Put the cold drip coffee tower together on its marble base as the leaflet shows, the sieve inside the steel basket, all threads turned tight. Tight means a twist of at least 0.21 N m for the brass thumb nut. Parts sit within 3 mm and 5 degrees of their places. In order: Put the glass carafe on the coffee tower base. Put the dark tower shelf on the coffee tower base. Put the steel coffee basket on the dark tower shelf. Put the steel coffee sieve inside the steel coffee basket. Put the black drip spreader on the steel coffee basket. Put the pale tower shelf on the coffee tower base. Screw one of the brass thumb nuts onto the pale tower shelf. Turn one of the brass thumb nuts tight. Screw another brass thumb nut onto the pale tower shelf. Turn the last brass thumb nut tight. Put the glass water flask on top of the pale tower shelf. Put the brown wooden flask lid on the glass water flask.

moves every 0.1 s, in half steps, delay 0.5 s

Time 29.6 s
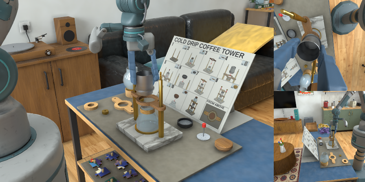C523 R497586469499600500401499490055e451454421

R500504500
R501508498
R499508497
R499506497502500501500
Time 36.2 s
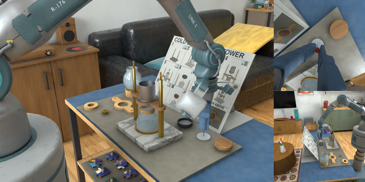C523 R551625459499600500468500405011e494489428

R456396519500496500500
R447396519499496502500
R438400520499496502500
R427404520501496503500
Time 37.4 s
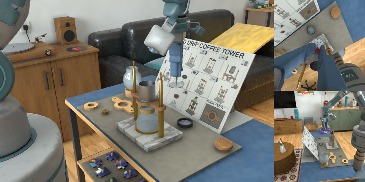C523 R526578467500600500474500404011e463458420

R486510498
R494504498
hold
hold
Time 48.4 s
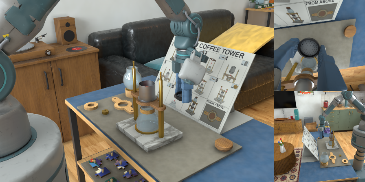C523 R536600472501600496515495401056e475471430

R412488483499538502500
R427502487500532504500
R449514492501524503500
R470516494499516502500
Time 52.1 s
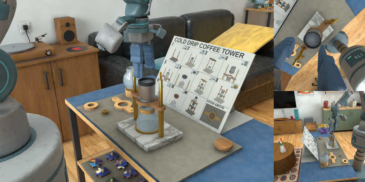C523 R497578467497600497452496412067e449452418

R458570576496500505500
R465576574497500503500
R471582570497500503500
R478586564497500503500
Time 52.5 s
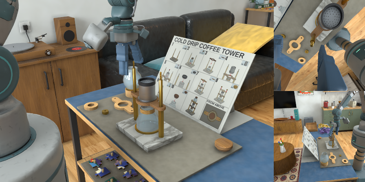C523 R483585486496600493452492413089e447457432

R485592559497500503500
R490590552498500504500
R496584542
R499568528502500501500
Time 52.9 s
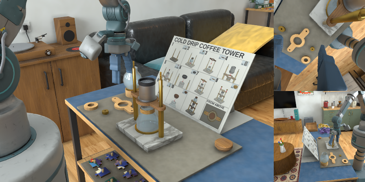C523 R475600502494599489452487413089e449469449

R502552516
R501532507
hold
hold
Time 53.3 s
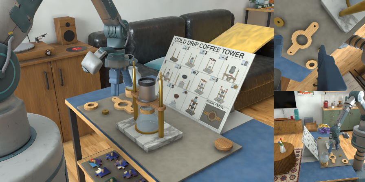C523 R473617512492599486452483414089e451481460

hold
R501498498
R501500498
R501512498
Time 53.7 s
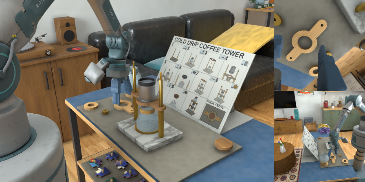C523 R473626516492599486452484414089e453490467

R500526500
R502532501
R501526503
R502516501
R500508500
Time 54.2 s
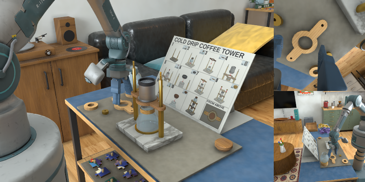C523 R473627516492599486452484413089e454491467

R500500500
hold
R501498498500500500481
hold
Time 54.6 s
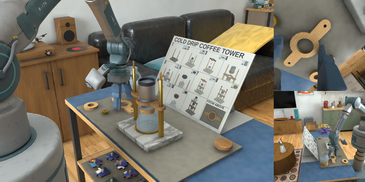C523 R474632516492599486452484414089e455495469

hold
hold
R496500494
hold
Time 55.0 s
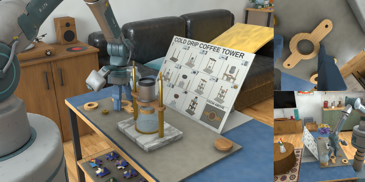C523 R474634517492599486452484414089e455496470

R498500495497500501494
hold
R498500495
hold
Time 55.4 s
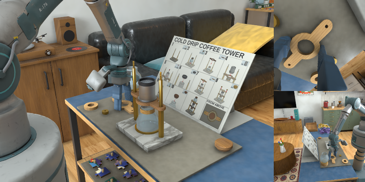C523 R474634517492599487452485413075e455496470

hold
R498488495
R500472496
R508452497
R515438495
R530426491
R540418486500498500500
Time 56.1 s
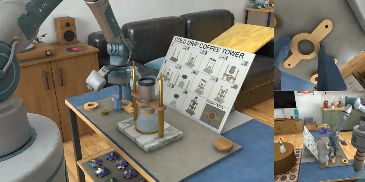C523 R474633517492599486452484414075e455496470

R551410480
R556408475
R559408468
R558410463
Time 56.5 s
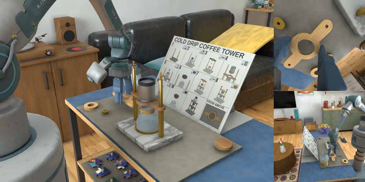C523 R477622516492599486452484414075e455489465

R555412456500498500500
R552414448
R547418439
R541420432498498499500
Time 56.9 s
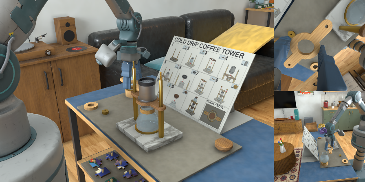C523 R488604512492599487453484413075e457480456

R534424423
R526428416
R513438406
R502446401498498499500
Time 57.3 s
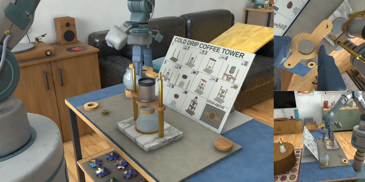C523 R498589504491599487454485412075e459473448

R490458403
R483472409
R478488422
R478498437
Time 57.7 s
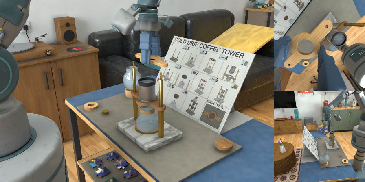C523 R505573486492599487455485412075e456461432

R481506456
R485512472
R491508485
R498502495
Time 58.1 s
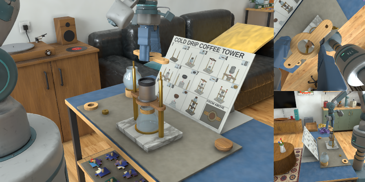C523 R503567469492599487456485412075e452454422

hold
hold
R498500499502500501500
R498504499
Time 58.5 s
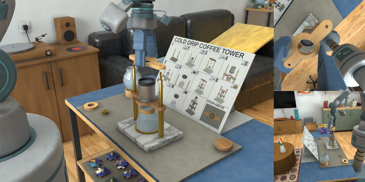C523 R500569461492599486456484412075e448451416

R498506499
R499506497
R499504497
R499504497
R498504499
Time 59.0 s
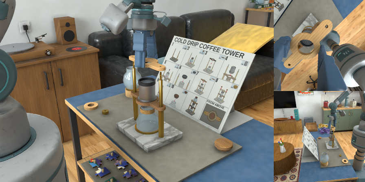C523 R500570461492599487456484412075e449451416

R498504499
R500502500
R501502498
hold
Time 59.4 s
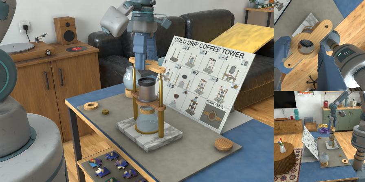C523 R500571461492599487456484412075e449451417

R499500497
hold
hold
R498504499
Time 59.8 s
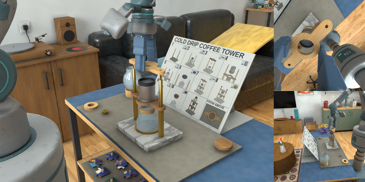C523 R500572461492599486456484412075e450452417

R498510499499500502500
R499516497
R499518497
R499514497
R498508499
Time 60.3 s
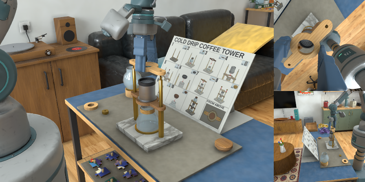C523 R500573461492599487456484412075e450452418

R498502499
hold
hold
R499500497500500500511
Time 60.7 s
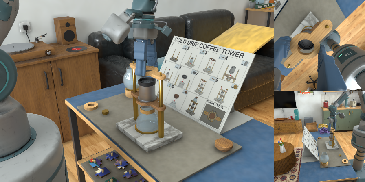C523 R500577461491599486456483412075e452453419

hold
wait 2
R498498499
hold
R498492499
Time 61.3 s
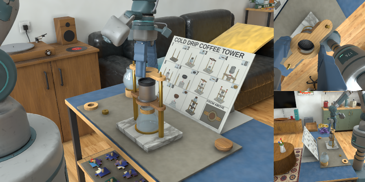C523 R500577461491599486456484412075e452453419

R497480497
R494464504
R490450520503500499500
R479452546503500499460
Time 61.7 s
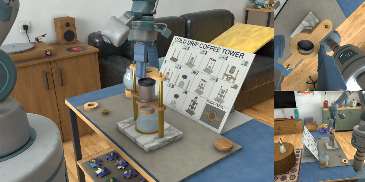C523 R500577461491599486456484412086e452453420

R463464569505502498460
R448488585505502498460
R436508586505502498500
R432528582505500498500
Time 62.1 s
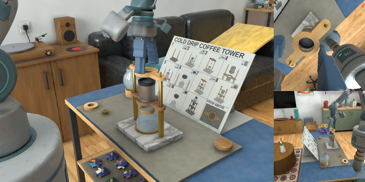C523 R499571463491599487456484412086e449452418

R428542574507500499500
R430556566507502499460
R433564559507502499476
R436574551507502499500
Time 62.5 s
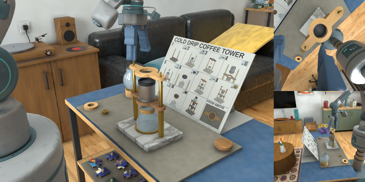C523 R490568478493599489455487412086e445452422

R441582543507500499500
R448590537505500498500
R455596531505502498500
R462600525508502497500
